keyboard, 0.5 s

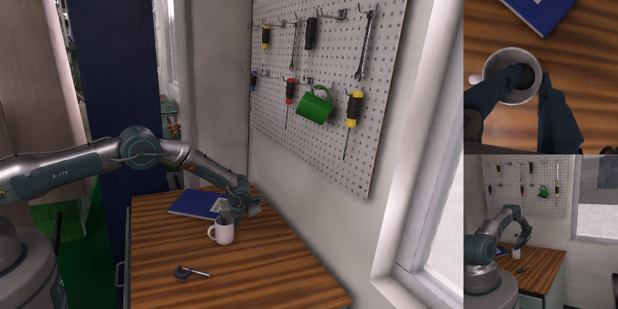R 16 686 987, -6 91 42, 99 0 13, 36. Camera 757, 0 35 93, 100 -1 0

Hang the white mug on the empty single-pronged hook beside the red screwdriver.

> x33
